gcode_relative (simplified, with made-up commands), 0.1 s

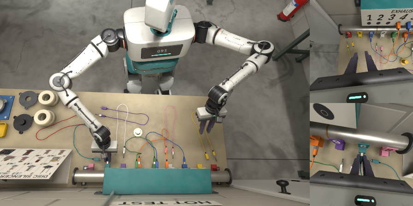R 593 -357 70, 42 -7 -90, -17 -99 0, 12. L 547 170 280, 43 -1 -90, -2 -100 0, 29. Base. Camera 657 -198 1214, -30 14 -94, 17 98 9

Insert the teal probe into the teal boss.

T1 G91 G1 X0.0 Y0.0 Z0.0 A0.0 B0.0 C0.0 S29.2
